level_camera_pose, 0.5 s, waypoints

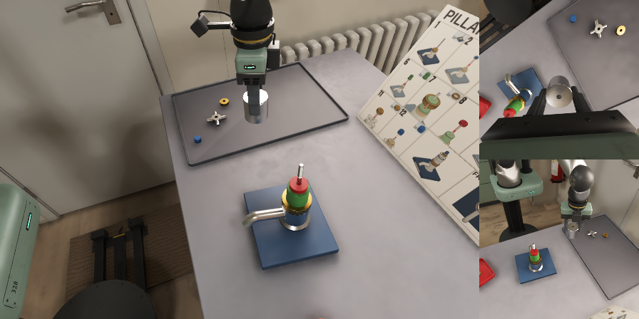R 3 336 436, 0 100 0, 13 0 99, 48. Base. Camera 530, -7 76 64, 100 9 0
R501584359500600500513500599048 B500500500

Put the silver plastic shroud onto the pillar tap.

R514567324500600500513500599038
